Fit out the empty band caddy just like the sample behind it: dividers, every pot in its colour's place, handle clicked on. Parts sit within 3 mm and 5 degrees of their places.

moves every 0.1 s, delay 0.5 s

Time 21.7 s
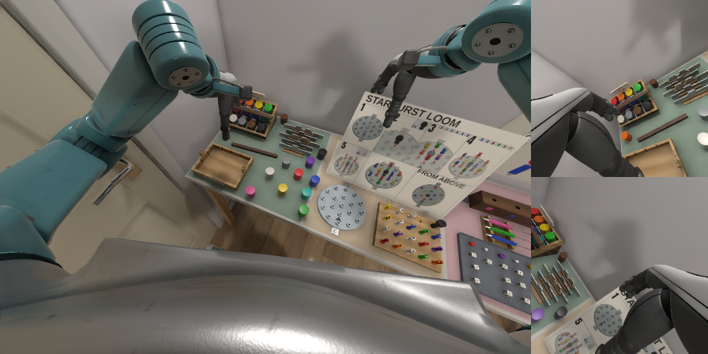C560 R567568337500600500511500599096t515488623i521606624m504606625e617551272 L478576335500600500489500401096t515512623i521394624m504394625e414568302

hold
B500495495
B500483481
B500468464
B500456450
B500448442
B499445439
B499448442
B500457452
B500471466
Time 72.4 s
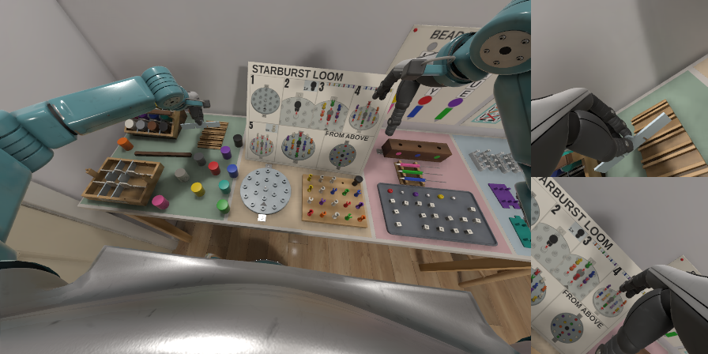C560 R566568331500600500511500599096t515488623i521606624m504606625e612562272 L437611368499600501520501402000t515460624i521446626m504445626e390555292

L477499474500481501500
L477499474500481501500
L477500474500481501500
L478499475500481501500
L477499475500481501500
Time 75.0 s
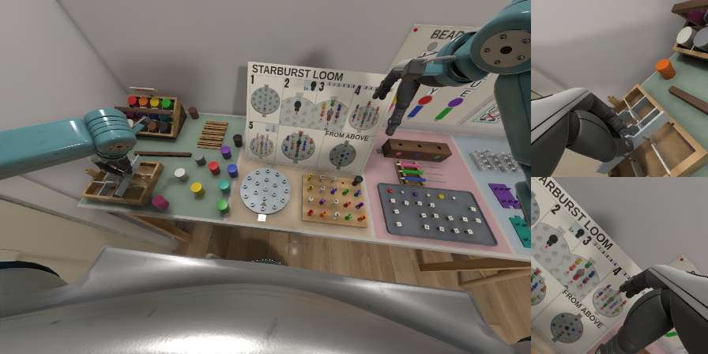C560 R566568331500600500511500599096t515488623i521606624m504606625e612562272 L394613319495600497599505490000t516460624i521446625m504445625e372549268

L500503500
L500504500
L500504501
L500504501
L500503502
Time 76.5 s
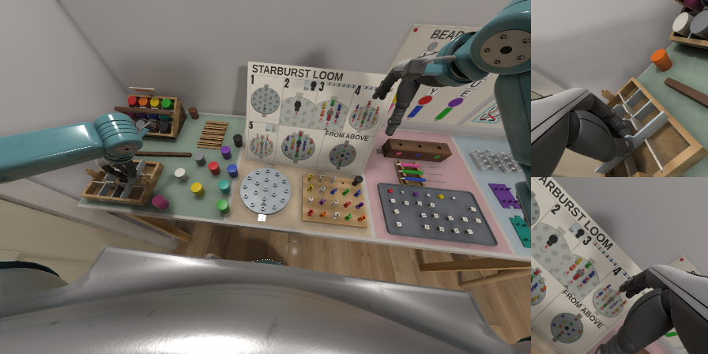C560 R566568331500600500511500599096t515488623i521606624m504606625e612562272 L394618319495600496599504491000t516460624i521446625m504445625e372551269

L500510500
L499508499t501495498i500504499m500502499
L500506499t500498499i500501499m500500499
L500503500t500501500i500499500m500499500
Lt500501500i500498500m500498500
Lt500502500i500497500m500498500
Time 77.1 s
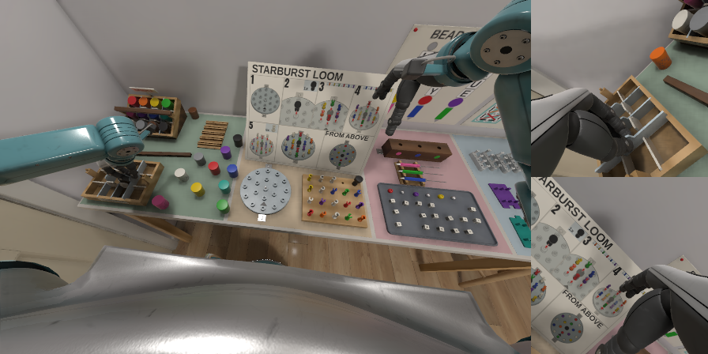C560 R566568331500600500511500599096t515488623i521606624m504606625e612562272 L394621318496600497600504491000t516460624i521446626m504445625e372552269

Lt500503500i500497500m500497500
Lt500505500i500495500m500495500
Lm500497500
hold
L500499500
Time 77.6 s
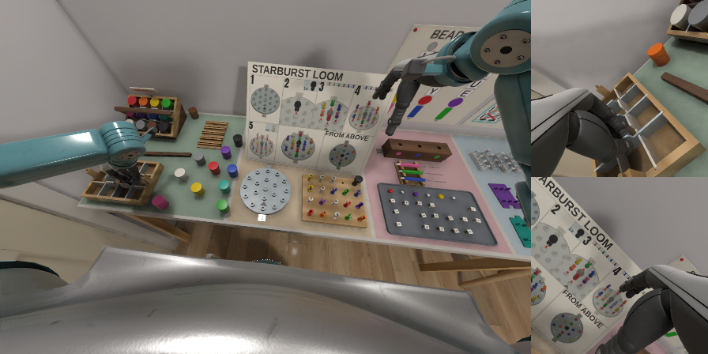C560 R566568331500600500511500599096t515488623i521606624m504606625e612562272 L394623318496600497600504491002t515461624i521444626m504444625e373552269

L500493500
L500485500
L500475500
L500469500
L500473500
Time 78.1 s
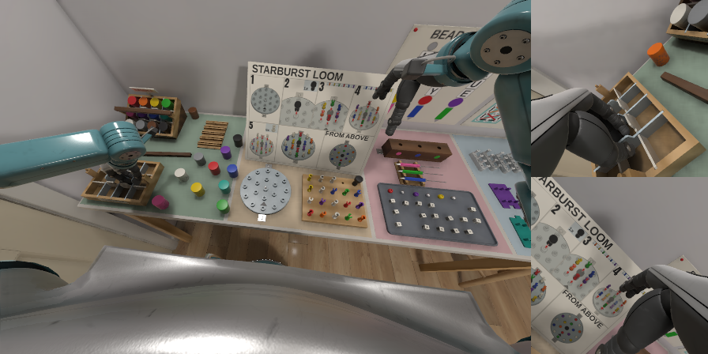C560 R566568331500600500511500599096t515488623i521606624m504606625e612562272 L394623318496600497600503491012t515466624i521439626m504439625e373552269

L500481500
L500490500
hold
hold
hold
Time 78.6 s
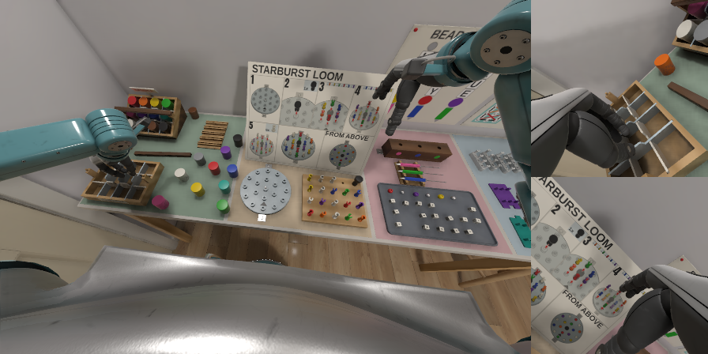C560 R566568331500600500511500599096t515488623i521606624m504606625e612562272 L394611318496600497600503491012t515466624i521439626m504439625e371548267

Lt500502500i500498500
Lt499511502i499487502m500507494
Lt499527502i497471502m501518476
Lt500537500i496464499m502515461
Lt501534497i496470496m501506462
Li497484496m501501478
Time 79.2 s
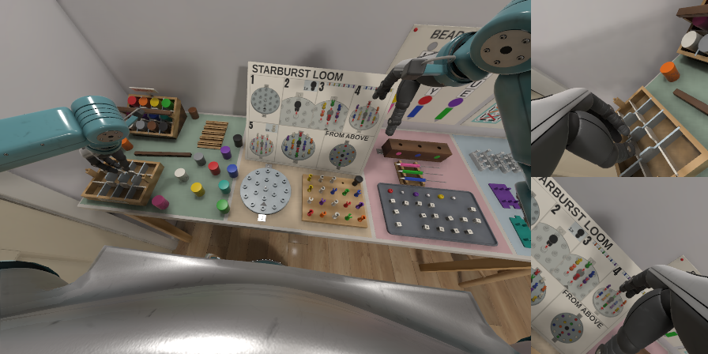C560 R566568331500600500511500599096t515488623i521606624m504606625e612562272 L394608318496600497600504491013t515467624i521439626m504439625e371547267

hold
Lm500500495
hold
hold
L502494505500502500500t500490501i500505501
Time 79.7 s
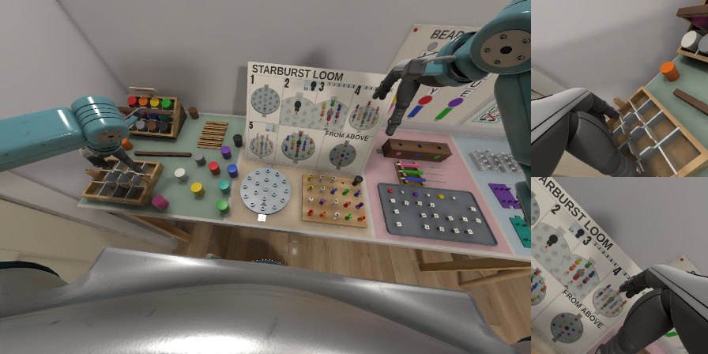C560 R566568331500600500511500599096t515488623i521606624m504606625e612562272 L394608318496600497600504491068t515509624i516397625m506456579e371547267

L505488513500504500500t500484501i500511501
L510486526500508500500t500485501i500512501
L514487538500512500500t500488500i500513500e511502522
L517488545500515499500t500487500i500513500
L518489548500516499500t500487500i500513500
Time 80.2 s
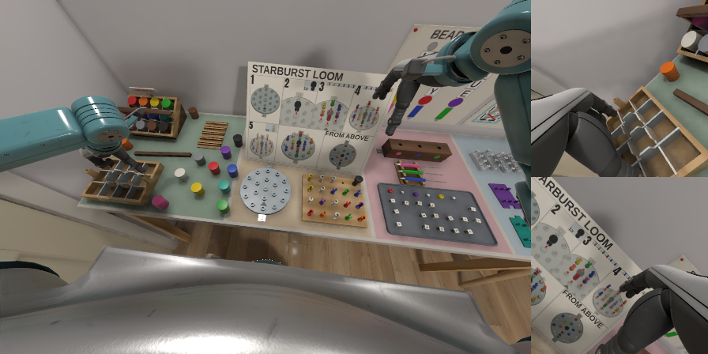C560 R566568331500600500511500599096t515488623i521606624m504606625e612562272 L394607319496600497599504490068t515509624i515396624m506456574e371547267

L518491548501516499500t500495500i500511500
L518491549501516499500t500497500i500505500
L518491549501517499500t500498500i500503500
L519491549501517499500e521497524
L519491549502516499500t500499500i500503500e522495523
